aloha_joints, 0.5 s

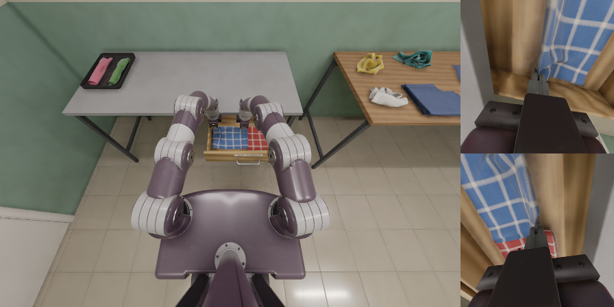R joints -11 68 21 43 0 42 -78, 606 -78 740, 11 2 -99, 99 -1 10, 4. L joints -10 79 -6 64 0 37 -81, 609 94 742, 11 -2 -99, -99 1 -11, 2. Torso joints 668. Base. Head 0 62. Camera 9 0 1525, 47 0 -89, 0 -100 0
[-0.172, 1.370, -0.105, 1.116, -0.002, 0.645, -1.406, 0.02, -0.200, 1.182, 0.372, 0.751, 0.002, 0.726, -1.361, 0.04, 0.668, 0.000, 0.000, 0.000, 0.001, 1.083]

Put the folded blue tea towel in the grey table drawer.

[-0.171, 1.424, -0.077, 1.096, -0.006, 0.517, -1.404, 0.02, -0.199, 1.239, 0.398, 0.726, -0.005, 0.598, -1.357, 0.02, 0.668, 0.000, 0.000, 0.000, 0.001, 1.083]
